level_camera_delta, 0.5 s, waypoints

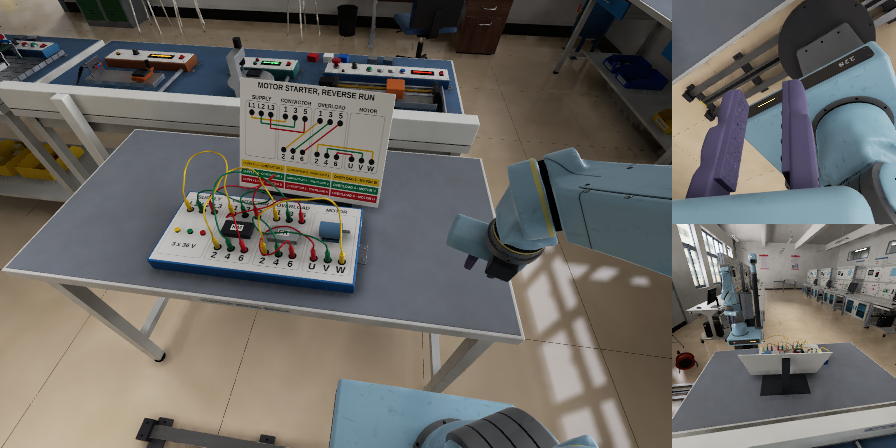R 240 428 268, 8 99 15, 88 0 -47, 24. Base. Head 8 50. Camera 1479, 0 77 64, 100 0 0

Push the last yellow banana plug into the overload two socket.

done
